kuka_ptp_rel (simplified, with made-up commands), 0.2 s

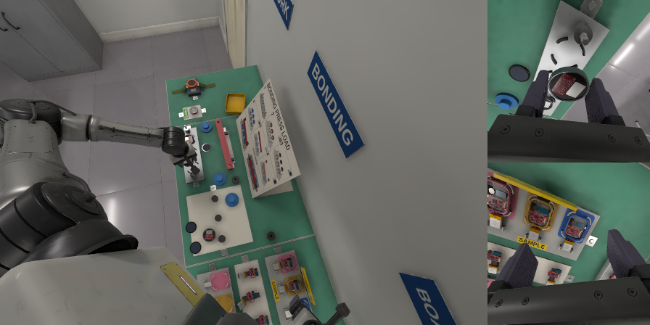R joints -44 2 3 139 0 -85 4, 160 -264 117, 18 -6 -98, -7 -100 5, 94. L joints 0 73 -46 116 49 -62 -66, 276 414 102, 0 2 -100, -93 36 1, 51. Torso joints 622. Base. Head 41 69. Camera 202 37 845, 27 24 -93, 65 -76 0

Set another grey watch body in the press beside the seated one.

L: PTP_REL {A1 2.63, A2 -1.00, A3 1.01, A4 -8.45, A5 5.78, A6 1.83, A7 -6.15}
L: GRIP(47.1)
